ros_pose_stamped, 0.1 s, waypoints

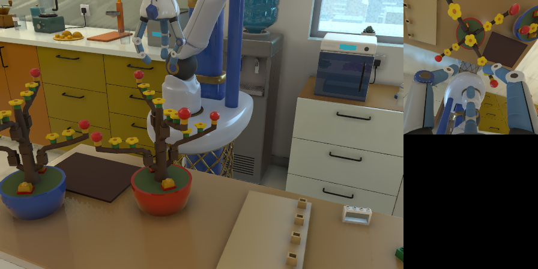R 427 128 379, -2 -1 -100, -20 -98 1, 52, tips 0 -34 146, 29 17 146, -29 17 147. Base. Camera 1198 559 585, -84 -35 -42, -39 92 1
pose: {position: {x: 0.4269, y: 0.1280, z: 0.3793}, orientation: {x: 0.995, y: -0.099, z: -0.008, w: 0.005}}
gripper: {position: 0.0519}
thumb: {thumb_x: 0.0000, thumb_y: -0.0341, thumb_z: 0.1465}
index: {index_x: 0.0294, index_y: 0.0171, index_z: 0.1463}
middle: {middle_x: -0.0293, middle_y: 0.0168, middle_z: 0.1467}
base: {forward: 0.0000, left: 0.0000, turn_left: 0.000}

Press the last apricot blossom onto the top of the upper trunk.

pose: {position: {x: 0.4248, y: 0.1281, z: 0.3813}, orientation: {x: 0.995, y: -0.099, z: -0.013, w: 0.006}}
gripper: {position: 0.0525}
thumb: {thumb_x: 0.0000, thumb_y: -0.0342, thumb_z: 0.1465}
index: {index_x: 0.0302, index_y: 0.0174, index_z: 0.1465}
middle: {middle_x: -0.0295, middle_y: 0.0171, middle_z: 0.1468}
base: {forward: 0.0002, left: -0.0002, turn_left: 0.000}
